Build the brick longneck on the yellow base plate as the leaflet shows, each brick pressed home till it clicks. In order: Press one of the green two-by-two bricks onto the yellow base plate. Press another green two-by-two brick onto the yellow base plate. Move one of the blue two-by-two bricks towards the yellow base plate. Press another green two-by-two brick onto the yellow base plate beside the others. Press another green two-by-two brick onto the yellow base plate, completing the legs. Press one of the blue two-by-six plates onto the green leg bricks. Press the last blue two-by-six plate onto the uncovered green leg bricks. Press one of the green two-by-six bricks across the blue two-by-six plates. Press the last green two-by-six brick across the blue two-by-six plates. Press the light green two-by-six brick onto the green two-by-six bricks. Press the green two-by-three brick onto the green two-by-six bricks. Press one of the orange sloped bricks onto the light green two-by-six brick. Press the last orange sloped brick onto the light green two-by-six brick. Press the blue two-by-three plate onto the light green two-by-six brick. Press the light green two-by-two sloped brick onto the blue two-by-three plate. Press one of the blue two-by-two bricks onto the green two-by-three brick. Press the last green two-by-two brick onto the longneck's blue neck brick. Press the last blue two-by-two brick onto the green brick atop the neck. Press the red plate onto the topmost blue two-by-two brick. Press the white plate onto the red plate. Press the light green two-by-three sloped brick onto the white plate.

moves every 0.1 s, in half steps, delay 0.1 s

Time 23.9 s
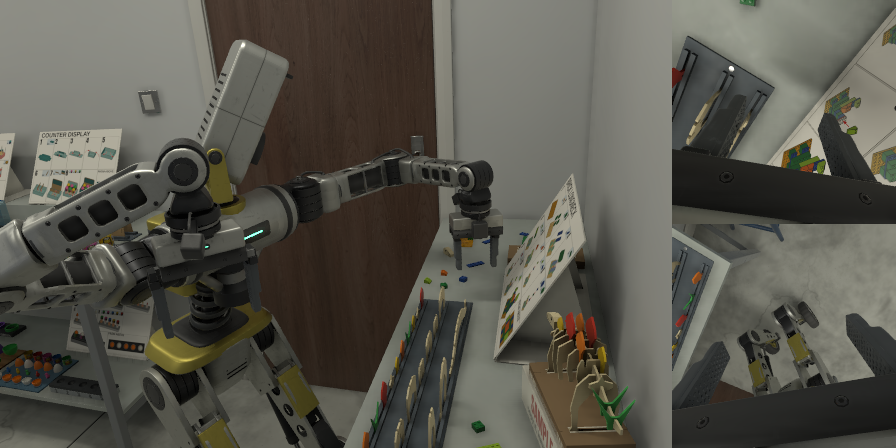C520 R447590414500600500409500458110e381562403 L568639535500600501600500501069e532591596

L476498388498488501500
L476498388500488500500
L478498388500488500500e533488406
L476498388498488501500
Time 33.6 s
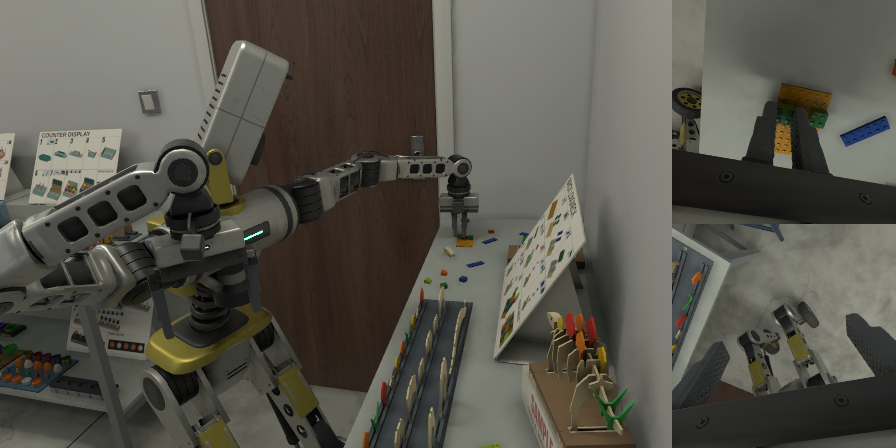C520 R447590414500600500409500458110e381562403 L581659634500600500595500470014e512595616

L500506500
hold
hold
L498510501
L496514501
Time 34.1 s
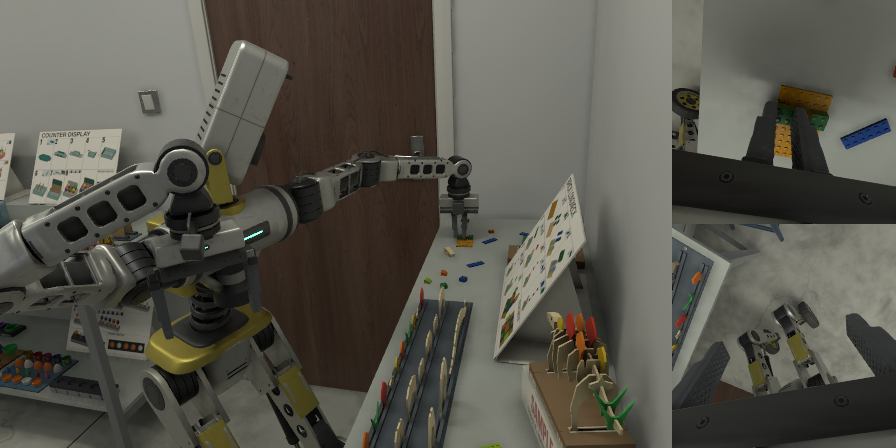C520 R447590414500600500409500458110e381562403 L581659634500600500595500470014e512595615

L496516501501500502500
L496516501
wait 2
L498510501
L500504500501500502500
L500502500
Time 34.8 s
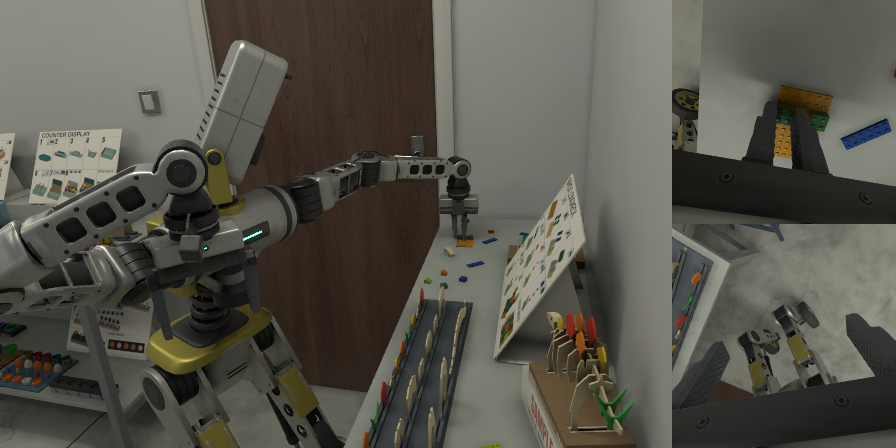C520 R447590414500600500409500458110e381562403 L581660634500600500596500470014e512595615

L500502500500500500510
L498502501500500500507
hold
hold
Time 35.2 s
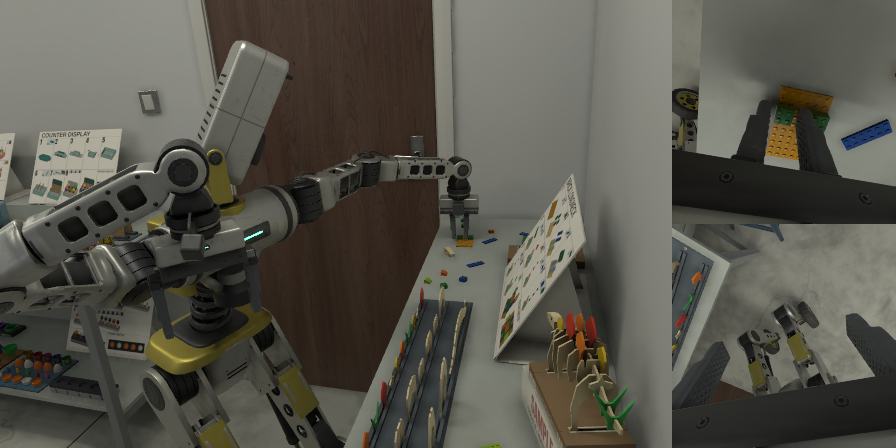C520 R447590414500600500409500458110e381562403 L581660634500600500596500470022e512595616

L502496499
L501478498
L499456490500502500508
L497442466500506500500
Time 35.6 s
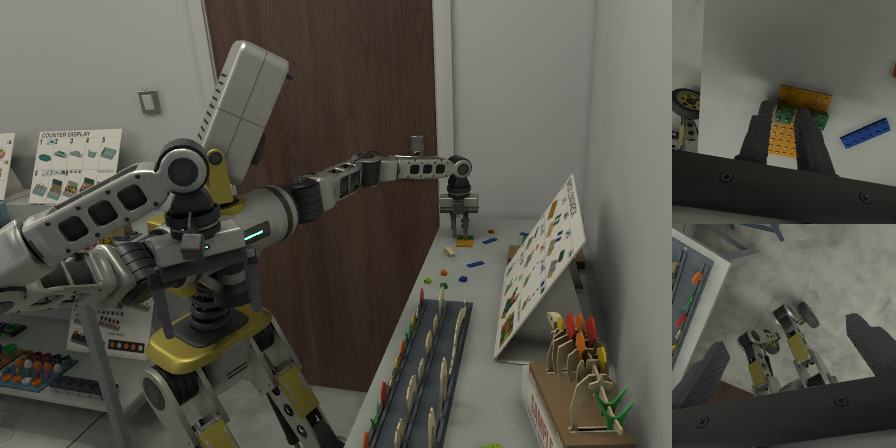C520 R447590414500600500409500458110e381562403 L581658634500600500596500470021e512595616

L497438436500508500500
L495448412500510500500
L493460398500512500500
L491472391500516500500
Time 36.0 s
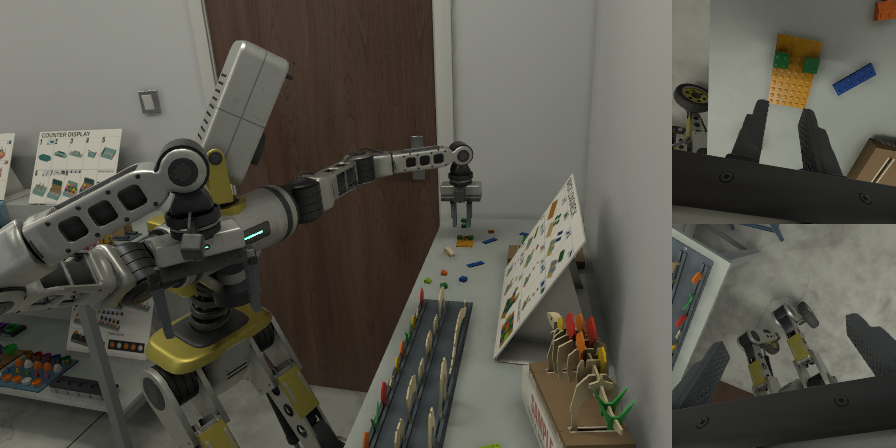C520 R447590414500600500409500458110e381562403 L580646622500600500594500465029e508594618

L490478387500518500500e507506494
L488484385500520500500
L488486385500520500500
L485488384502522501500
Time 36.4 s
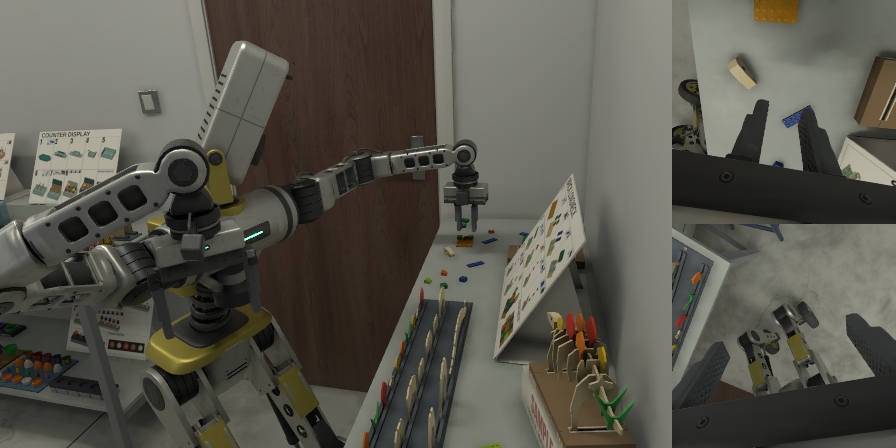C520 R447590414500600500409500458110e381562403 L578641601501600501589499455029e509594618

L485490384502522499500
L484492386501522498500
L485492388503524497500
L484494386505524497500
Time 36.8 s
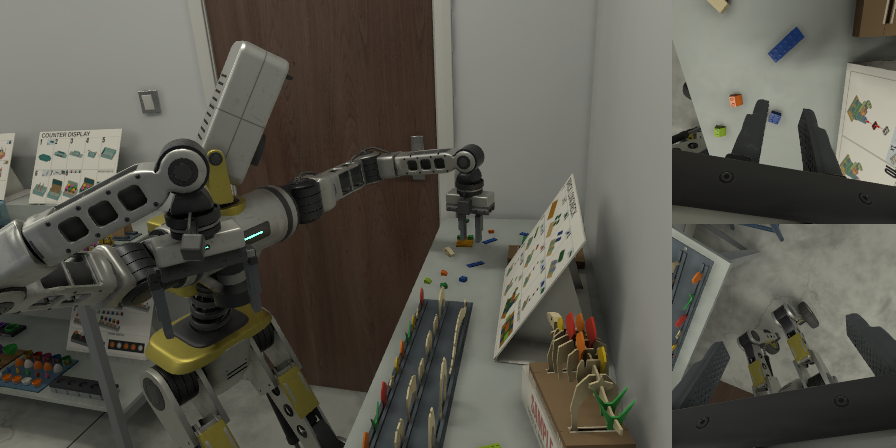C520 R447590414500600500409500458110e381562403 L575638574503600503580500440029e515593613

L484494386505524497500
L485494388505524495500
L485496388506524492500
L485496388508524490500e552490432
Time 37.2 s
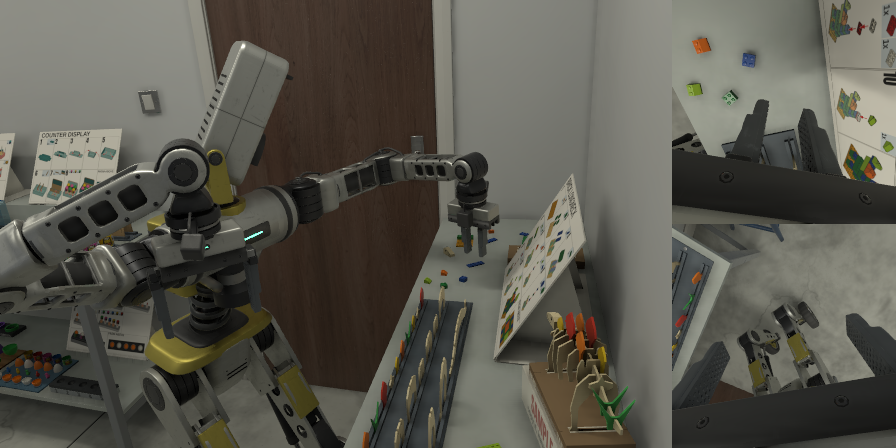C520 R447590414500600500409500458110e381562403 L572637552506600506569500428029e526592604

L485496388508522490500e551488426
L485496388509520487500e550486416
L486498388508520485500
L486496388510520483500
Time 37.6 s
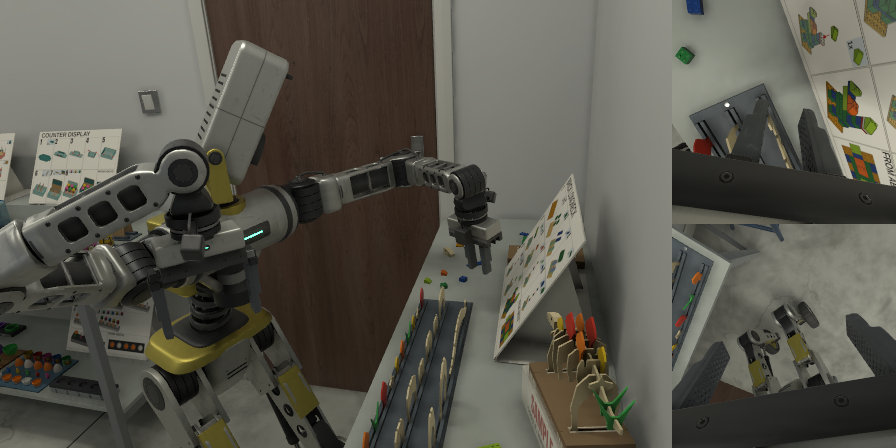C520 R447590414500600500409500458110e381562403 L568636525516598511555501416029e537590587

L487498390509520481500
L486500388511518478500
L488500387510516477500
L490500387510514475500
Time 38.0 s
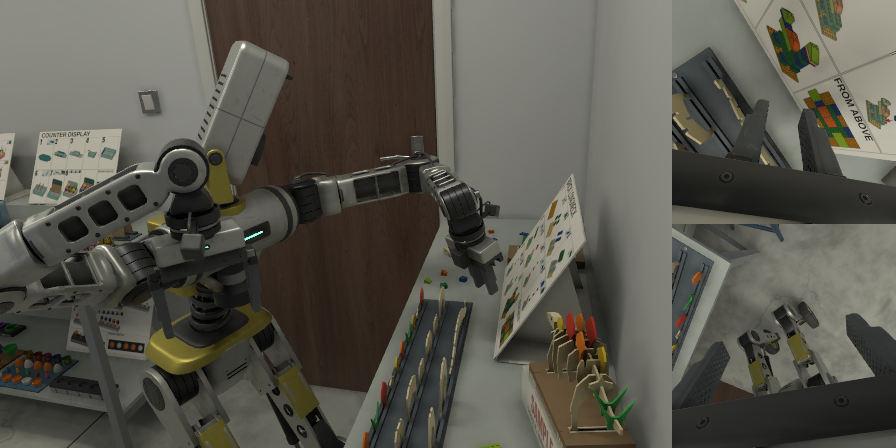C520 R447590414500600500409500458110e381562403 L566635504529594515543500410029e545588565

L493502388507514473500
L497506387507512473500e485492384
L504514391508510475500
L523532415508508475500
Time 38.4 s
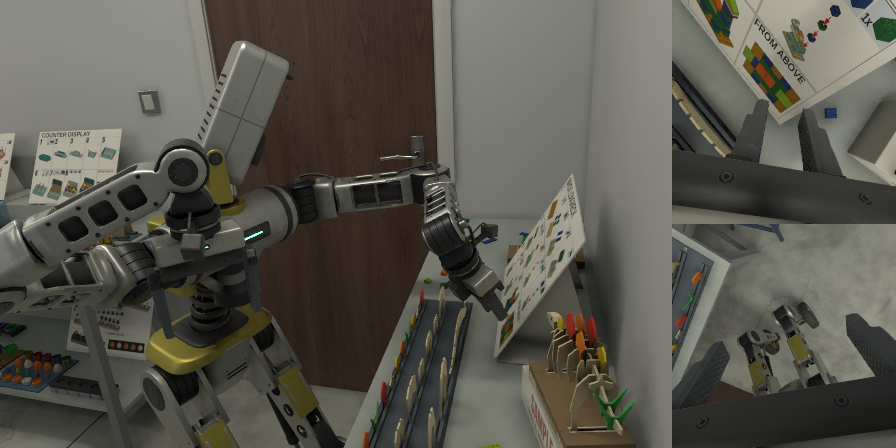C520 R447590414500600500409500458110e381562403 L564636477550585518533500406029e544587539

L541554444507508480500
L549560473504506484500
L545558492503504487500
L535550499
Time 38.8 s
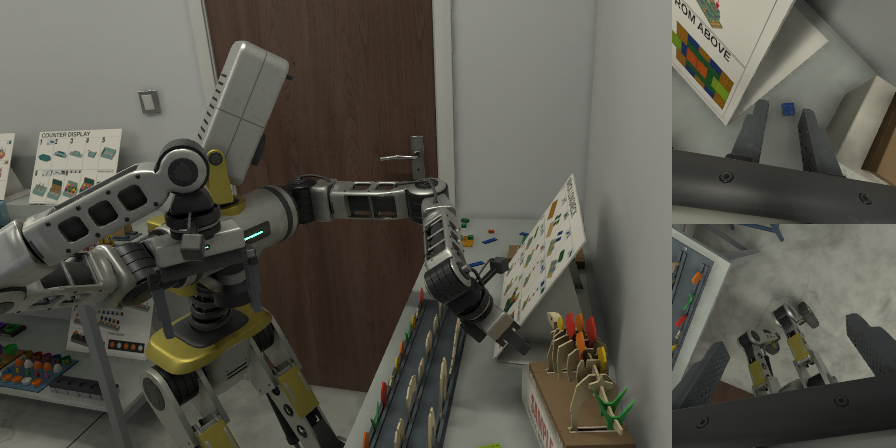C520 R447590414500600500409500458110e381562403 L569644463562576519529501404029e540592523

L522538498501502496500
L512520497
hold
hold
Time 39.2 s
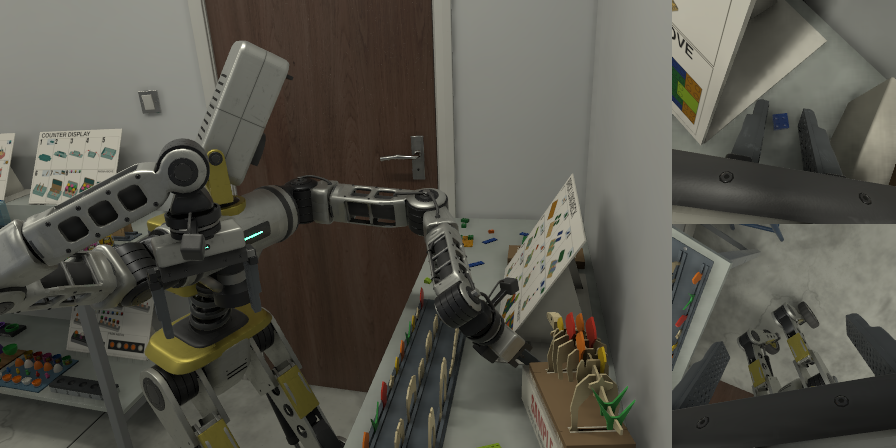C520 R447590414500600500409500458110e381562403 L575654462567572519527501404029e539596522

hold
L501512502498504501500
L499524504498508501500
L499526504
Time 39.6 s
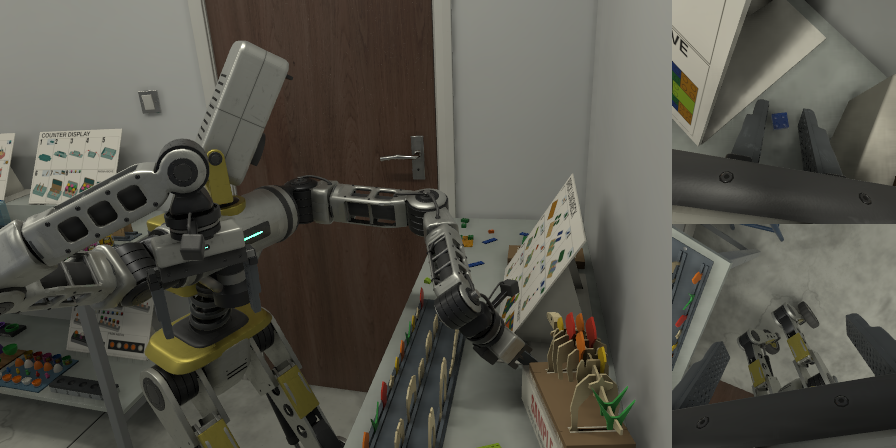C520 R447590414500600500409500458110e381562403 L576655463567572517525500403029e539597522

L501520502
L500512500
L500506500
hold
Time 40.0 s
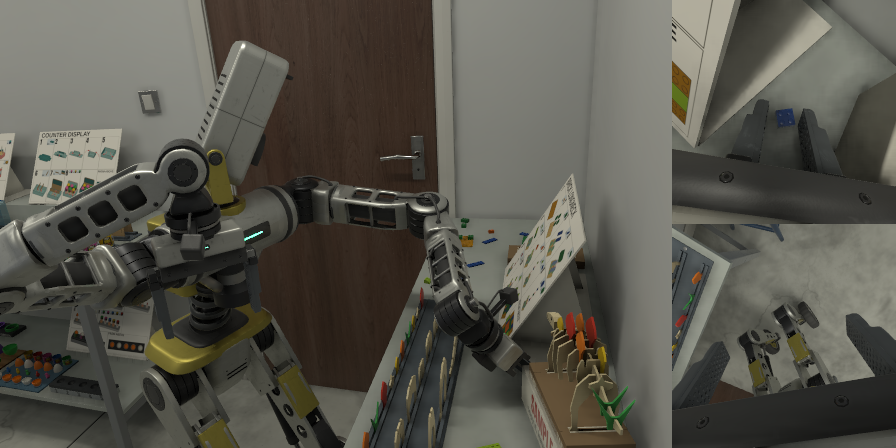C520 R447590414500600500409500458110e381562403 L575659463567572516524500403029e540599523

hold
L500500500499502498470
hold
L500500500500500500500
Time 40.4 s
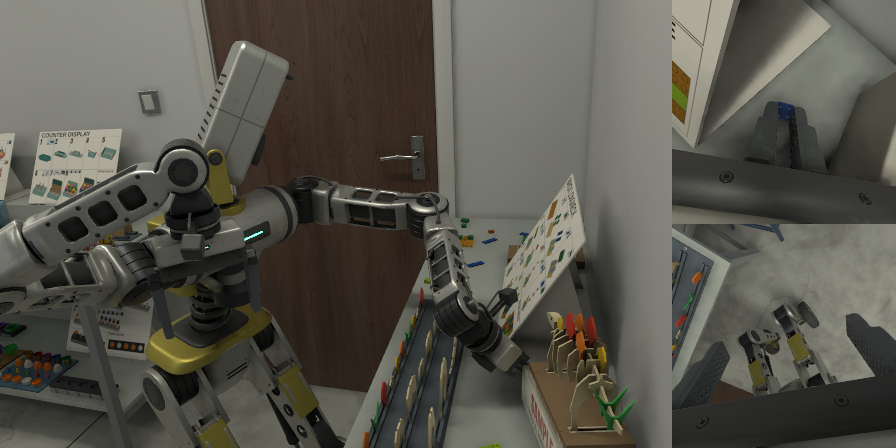C520 R447590414500600500409500458110e381562403 L575659463568572516523500403013e540599523

hold
L500496500
L496478501
L490456503
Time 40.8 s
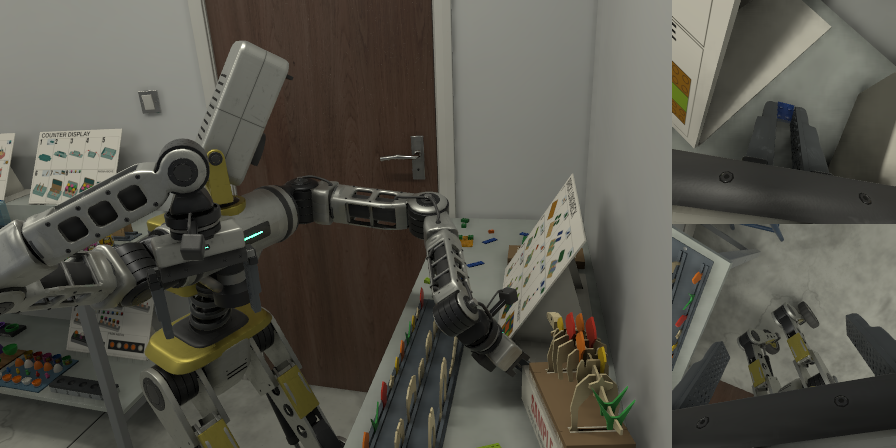C520 R447590414500600500409500458110e381562403 L575659463568572516523500403014e540599523

L478434504e506458507
L466416505500498500500
L456406508
L454406512500496500500
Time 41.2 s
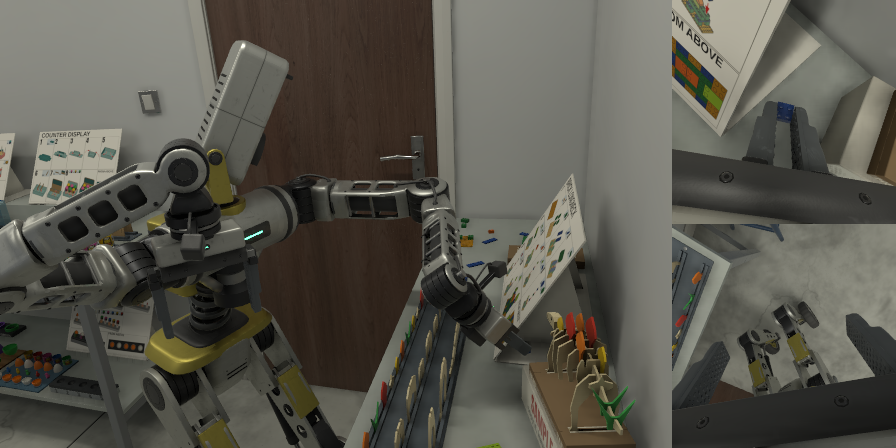C520 R447590414500600500409500458110e381562403 L570643464568572516524499403014e541591525

L462418537502494499500e503444526
L476436566502494501500e507434550
L502468593501492502500e512446575
L524496605501490502500e515474593
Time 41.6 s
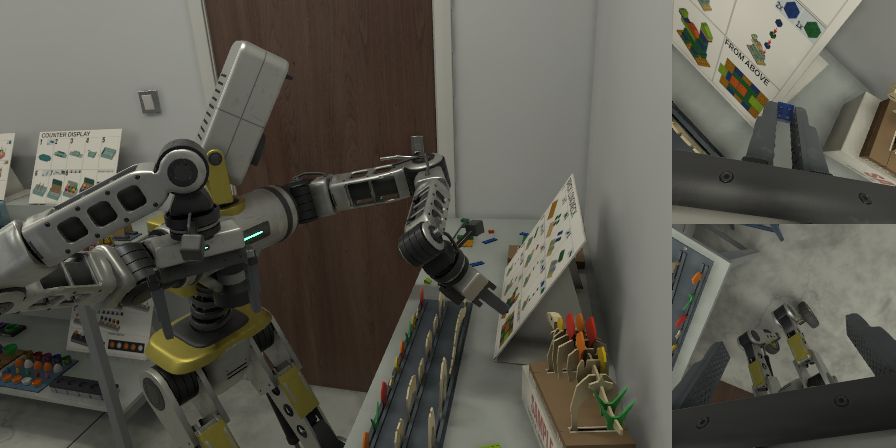C520 R447590414500600500409500458110e381562403 L563628471568572518526499403014e542579531

L535512609501488502500
L537514608502488499500
L537516608502488499500
L535520609500486500500
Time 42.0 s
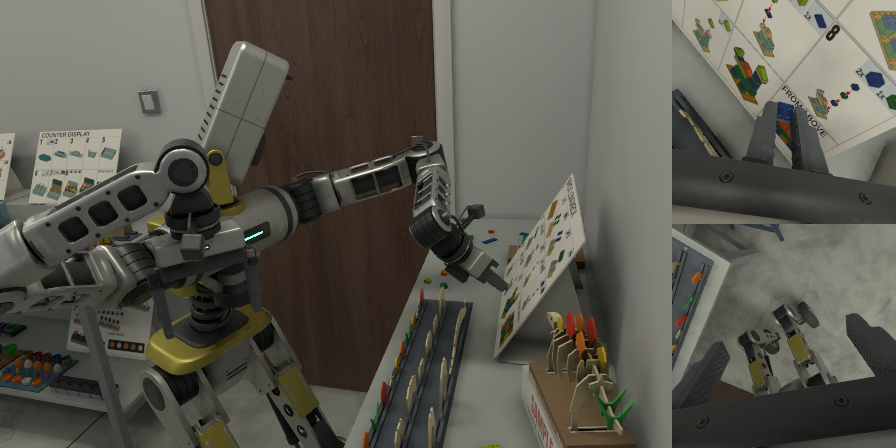C520 R447590414500600500409500458110e381562403 L570629497565572524534500406014e544577552

L533520607500484500500
L531520608500482500500
L529522608500482500500e479516584
L525524609502482499500
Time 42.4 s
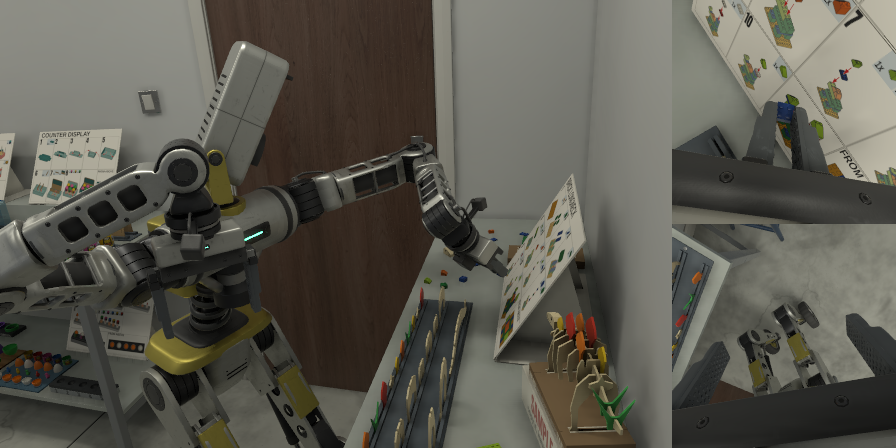C520 R447590414500600500409500458110e381562403 L577634520562572531545499411014e543582572

L521524608502480499500
L517526609500480500500
L515530610500480500500
L511534609500480500500
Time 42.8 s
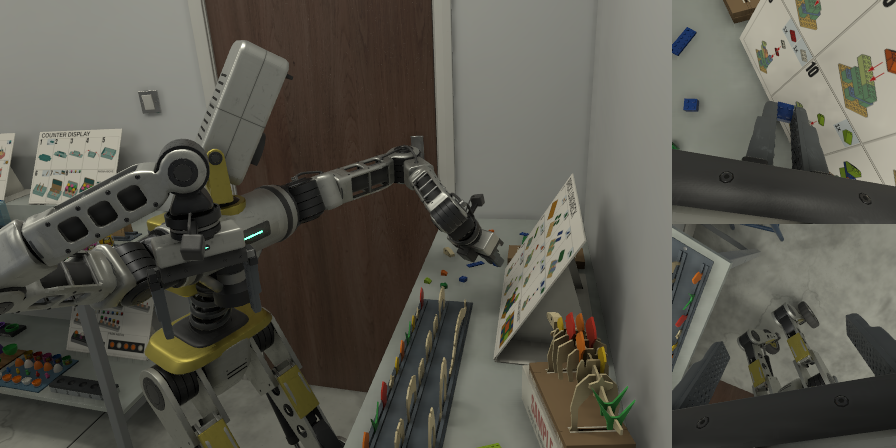C520 R447590414500600500409500458110e381562403 L581638541558572538556499417014e536587590

L504538607502482499500
L498542602500484500500
L493550589500488500500
L492554572500490500500
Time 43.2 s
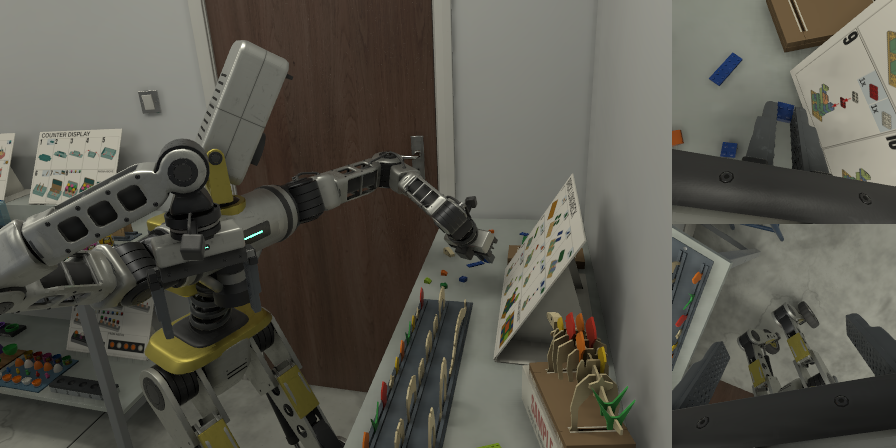C520 R447590414500600500409500458110e381562403 L582648566551572546568499426014e526593604

L493550545
L496542524500496500500
L496528509
L498516501
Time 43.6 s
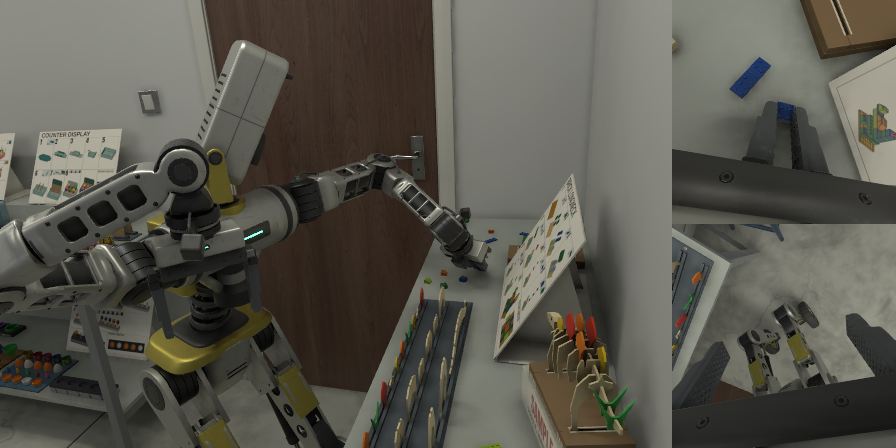C520 R447590414500600500409500458110e381562403 L581658575549572549571500429014e521595608

hold
L500502500500500500513
hold
hold
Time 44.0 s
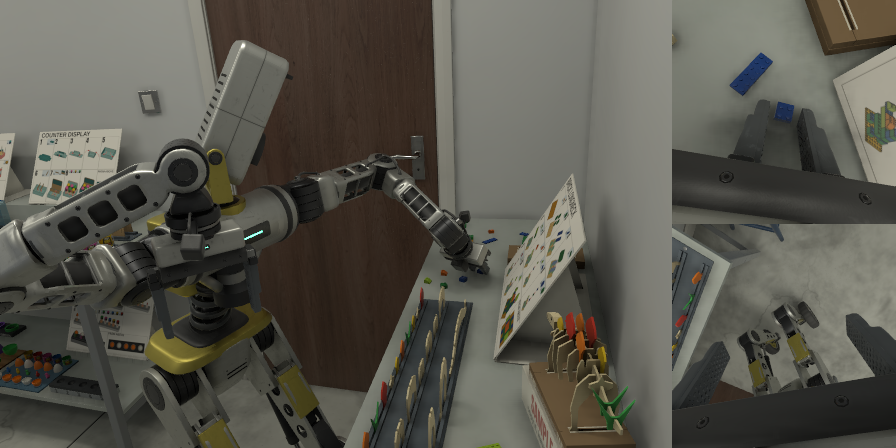C520 R447590414500600500409500458110e381562403 L581659575549572549571500429027e522595608

hold
L497482497499496502500
L490466494495492505500
L474468488487482512500
L460480484479472516500
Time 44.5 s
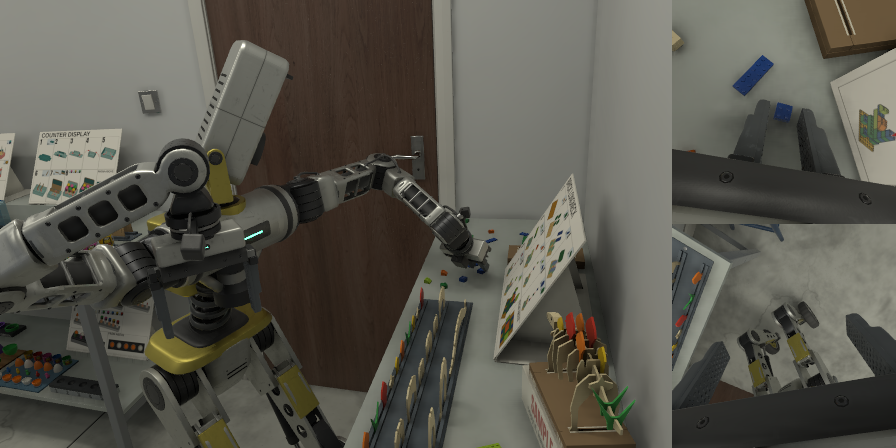C520 R447590414500600500409500458110e381562403 L580656574547574549573500431027e521595608

L457488480477468516500
L460490482476466517500
L462492481475466515500
L462492481473468514500
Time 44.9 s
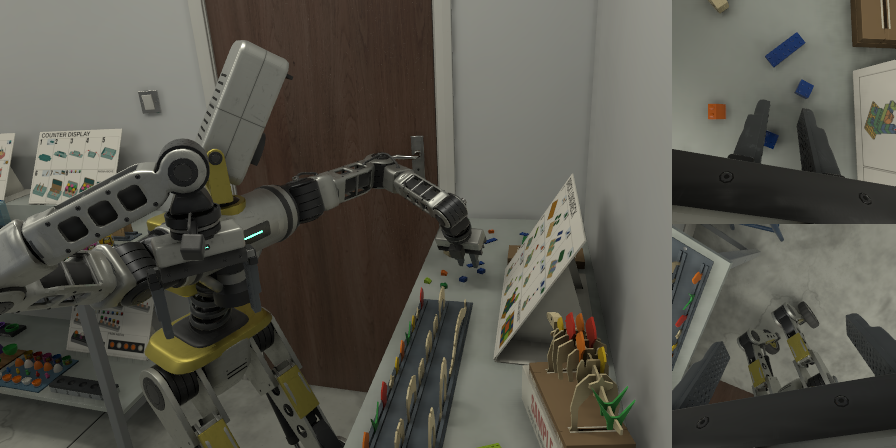C520 R447590414500600500409500458110e381562403 L571652571527586544586499449027e521594608

L463492479472468512500
L463494479472468512500
L463496479472468510500
L463498479471466508500e477516514
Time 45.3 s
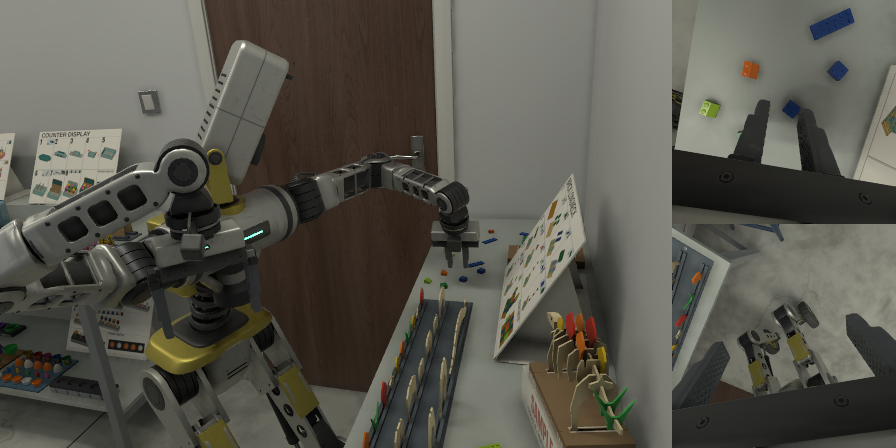C520 R447590414500600500409500458110e381562403 L563651566510595530596499471027e519595610

L463504477472466505500e472522520
L466510474472468503500
L474522480473472501500
L484528488479478499500
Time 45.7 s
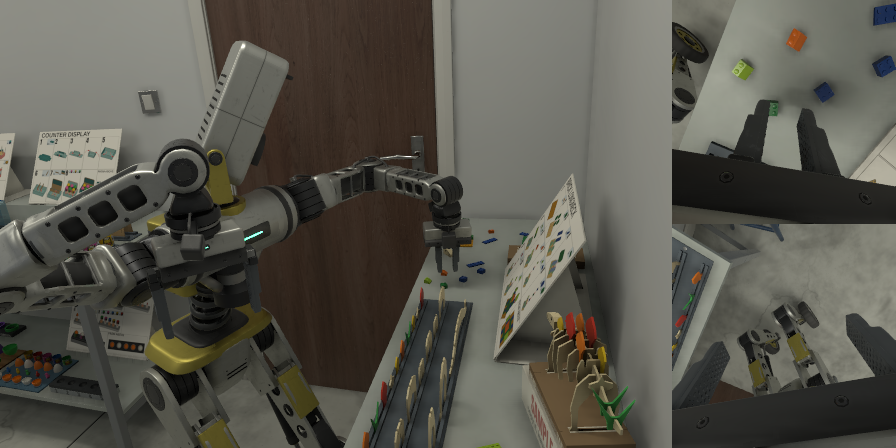C520 R447590414500600500409500458110e381562403 L556651561501599510600500496027e513599614

L492520494488488501500
hold
L500502500
hold
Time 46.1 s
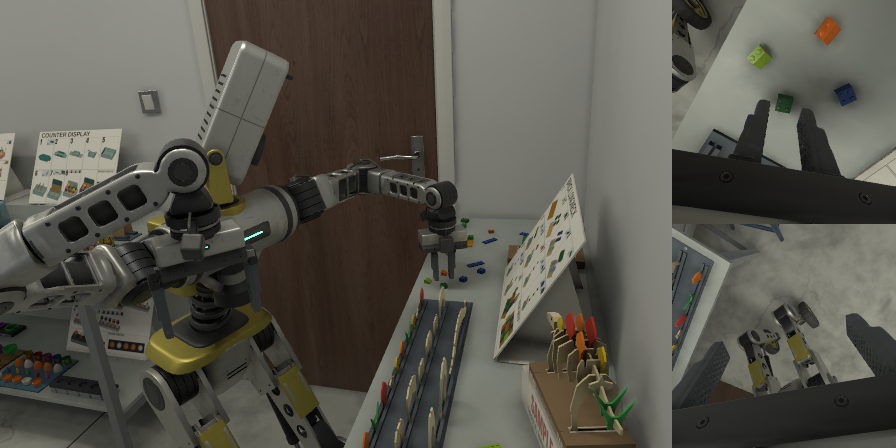C520 R447590414500600500409500458110e381562403 L553655559500600500600500507027e510600617

L501502502
L500512500
L500524500499498498500
L500524500
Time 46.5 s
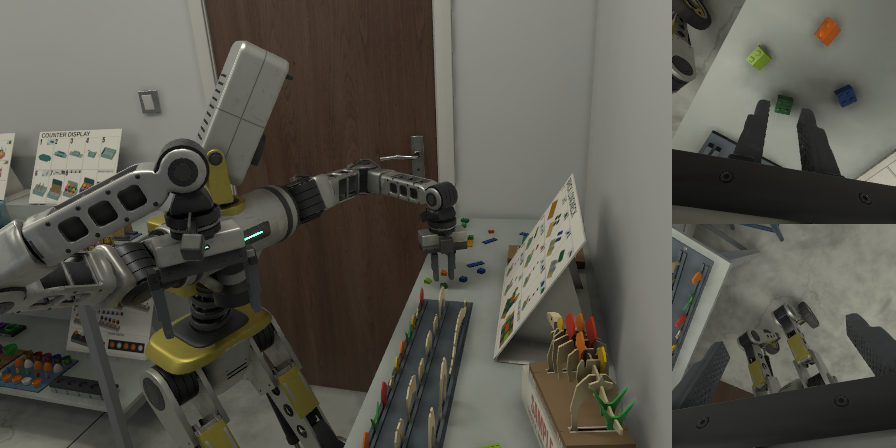C520 R447590414500600500409500458110e381562403 L553656560500600500600500506027e509600617

L500518500500500500500
L500510500
L500506500
hold
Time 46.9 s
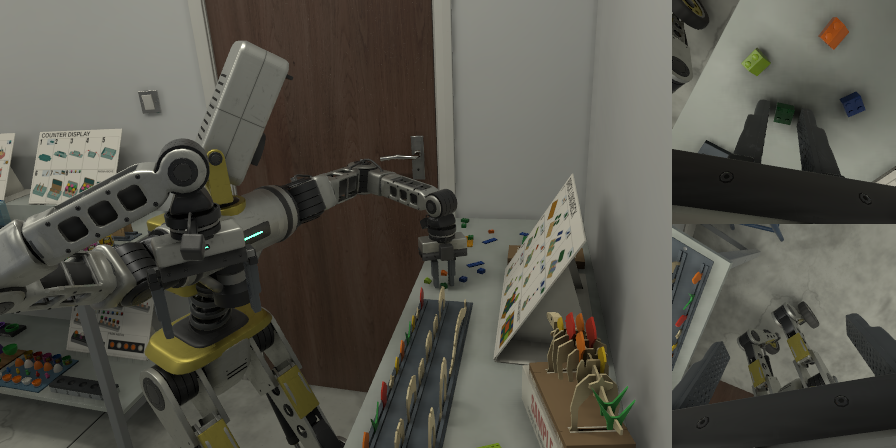C520 R447590414500600500409500458110e381562403 L553660560500600500600500507027e509600617

hold
L500500500500500500473
hold
hold
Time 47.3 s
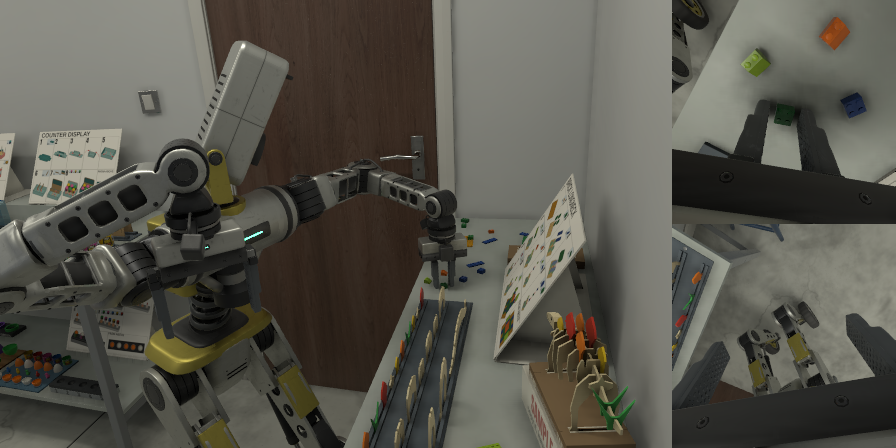C520 R447590414500600500409500458110e381562403 L553661560500600500600500507025e509600617

hold
L501496502
L502482508
L507466517500502500500
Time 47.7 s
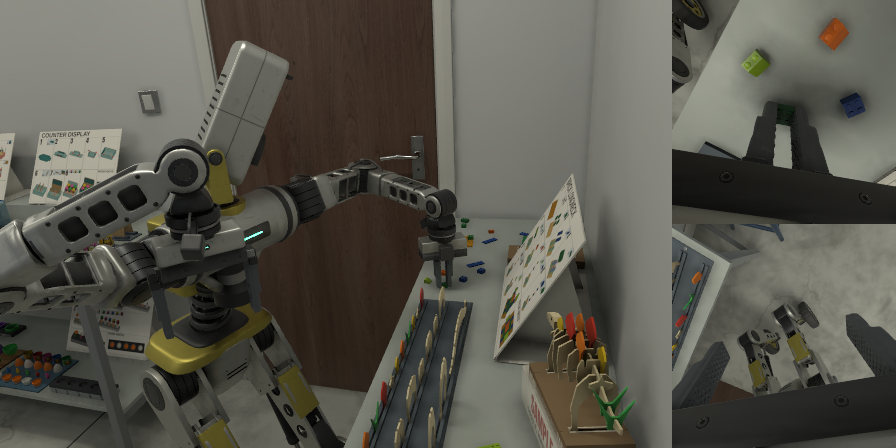C520 R447590414500600500409500458110e381562403 L553660560500600500600500507014e509600617

L518464545500506500500e478514510
L528472573500510500500e467518515
L536480594500514500500e465516516
L538486602502516499500e472510512
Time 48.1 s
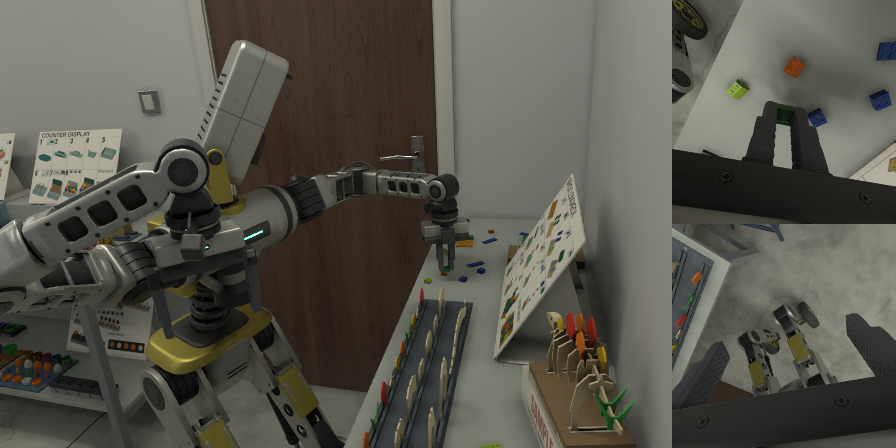C520 R447590414500600500409500458110e381562403 L558653571500600499600500501014e505603619

L538490604502516499500e479508508
L538490604502518499500e485502506
L539492606502518499500e496502501
L541496605502518499500
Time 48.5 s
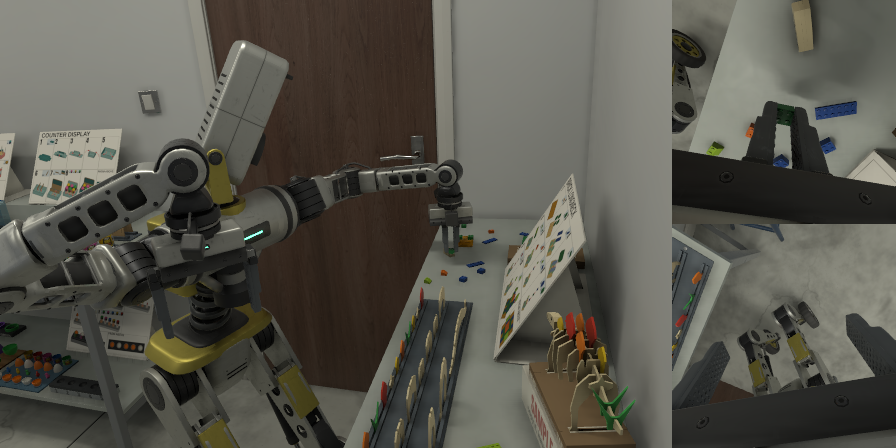C520 R447590414500600500409500458110e381562403 L566651594500600500599500488014e500604621

L541498605502518499500
L540502603502516499500
L537508593501514498500
L532514580501512498500
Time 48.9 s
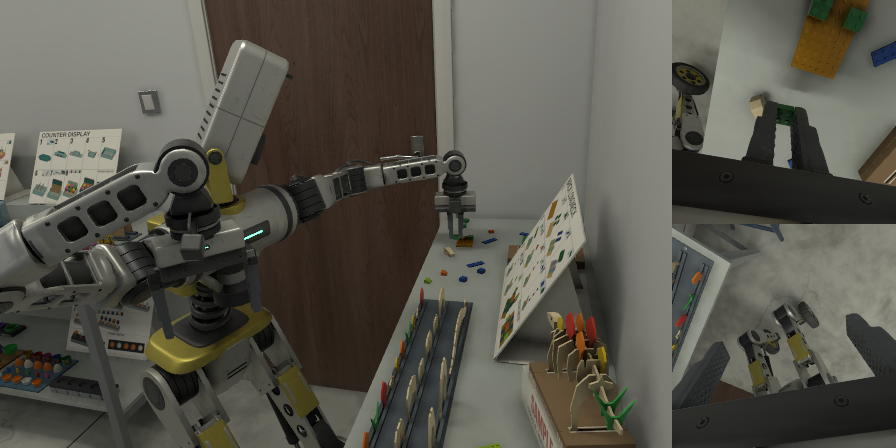C520 R447590414500600500409500458110e381562403 L574651616500600499597500477014e502602620

L524522558502508499500
L515526533502504499500
L508520514
hold
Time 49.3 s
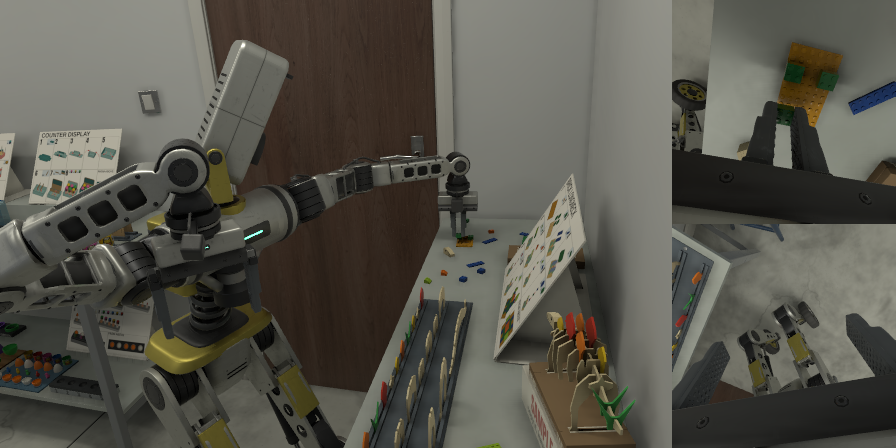C520 R447590414500600500409500458110e381562403 L578655627500600500596500472014e507600618

hold
L500500500
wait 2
L500508500e502506499
L500514500500502500500e502508499
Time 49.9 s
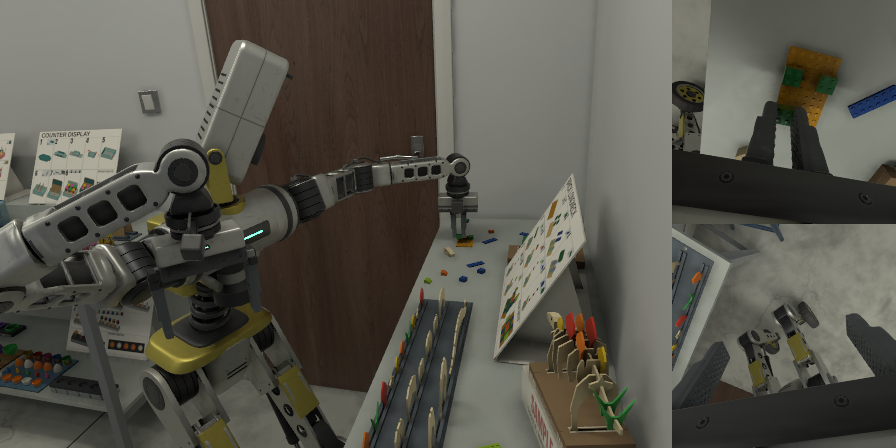C520 R447590414500600500409500458110e381562403 L579656627500600500596500472014e507600618

L501516502
L500514500
L500512500
L500510500
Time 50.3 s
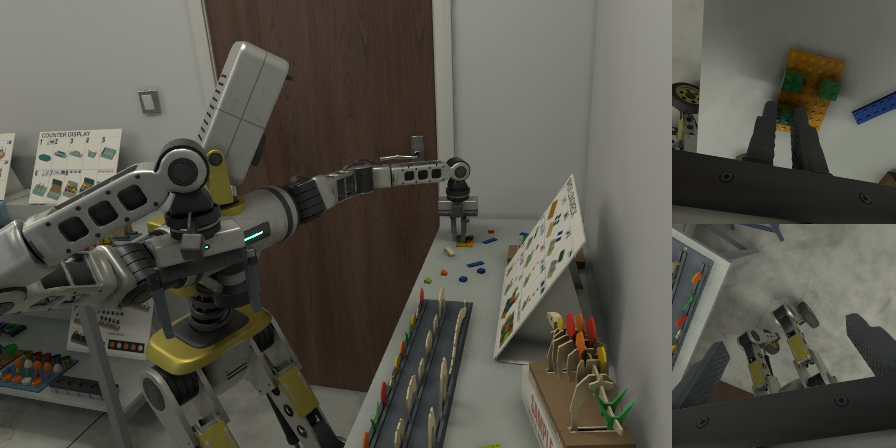C520 R447590414500600500409500458110e381562403 L579659627500600500596500471014e507601618

L500506500
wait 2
L499512502
L497516503
L495520503501498502500
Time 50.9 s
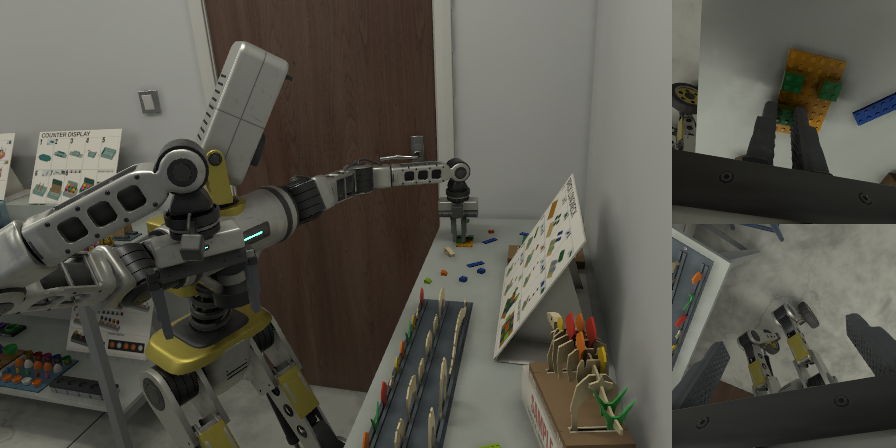C520 R447590414500600500409500458110e381562403 L579659627501600500596499471014e507601618

L495522503
L495524503
L495522503
L499512502501500502500
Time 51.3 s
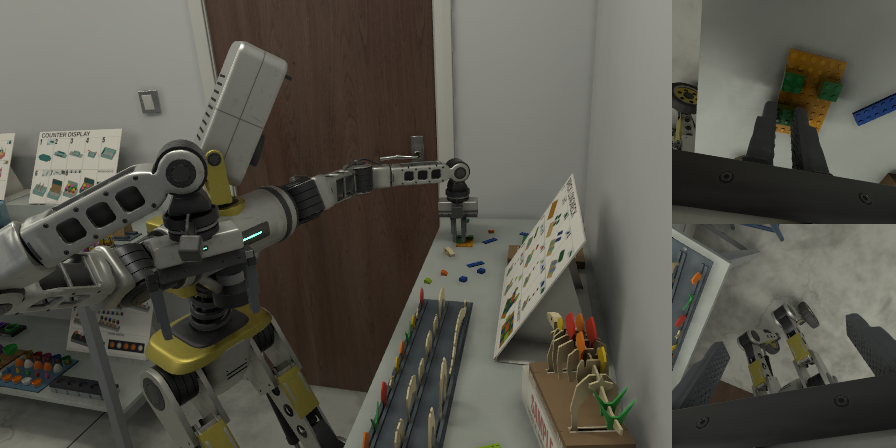C520 R447590414500600500409500458110e381562403 L579660627501600500596499471014e507601618

L500502500
L500500500500500500500
hold
hold
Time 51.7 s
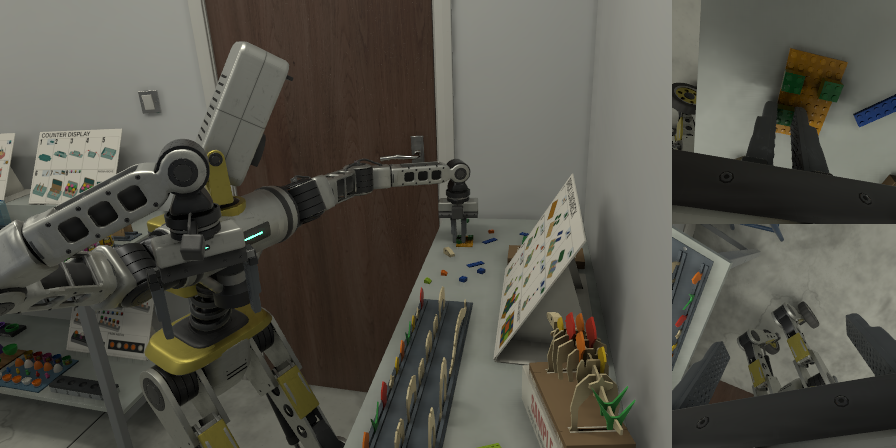C520 R447590414500600500409500458110e381562403 L579660627501600500596500471014e507601618

hold
L500500500500500500510
L500500500500500500507
hold
hold
